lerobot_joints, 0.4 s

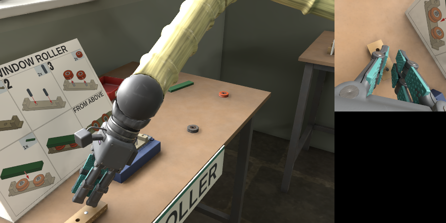R joints 108 -7 65 87 82 46 60, 720 386 55, 38 34 -86, 67 -74 1, 18. Torso joints 604. Camera 339 822 523, 37 -81 -45, -91 -42 1
{"j1.pos": 108.2, "j2.pos": -6.7, "j3.pos": 64.7, "j4.pos": 87.4, "j5.pos": 82.1, "j6.pos": 45.6, "j7.pos": 59.9, "grip.pos": 16, "t1.pos": 603.6}

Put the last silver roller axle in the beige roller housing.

{"j1.pos": 107.6, "j2.pos": -6.9, "j3.pos": 64.1, "j4.pos": 87.3, "j5.pos": 81.2, "j6.pos": 45.1, "j7.pos": 60.4, "grip.pos": 16, "t1.pos": 603.6}
